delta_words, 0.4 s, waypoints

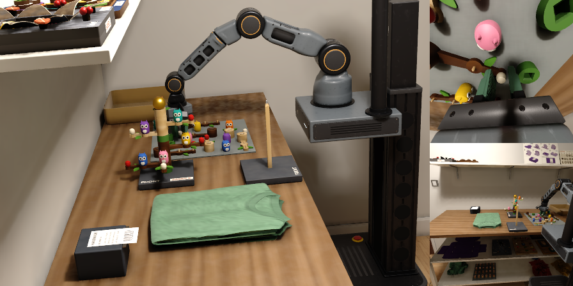R -186 745 2175, 0 100 0, -88 0 -47, 26. Base. Camera 1594, -3 34 94, 100 8 0

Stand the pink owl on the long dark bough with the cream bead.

R right 3 up 11 near 6 tipaway 0 open 1 B500500500
